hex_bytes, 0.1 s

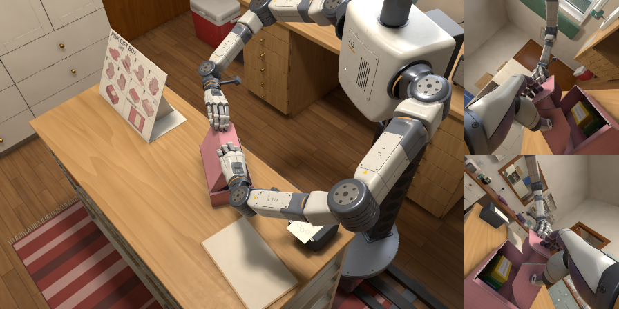R -117 1074 1024, -6 72 -70, 33 -65 -69, 71, tips 13 4 124, 21 89 125, 5 91 125, -13 90 122, -27 92 108. L -83 1074 864, -34 71 62, -2 65 -76, 68, tips 14 -6 124, 21 -88 125, 5 -90 125, -12 -85 122, -28 -87 110. Base. Camera 2092, -6 77 64, 100 7 0

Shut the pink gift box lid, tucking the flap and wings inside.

85F7DF82A80F7AA7AA69C80C7FE7F98037F380280080080080080080080080080085C82A82F7F77A985573280781D8007F47F57FF800800800800800800800800800800800800
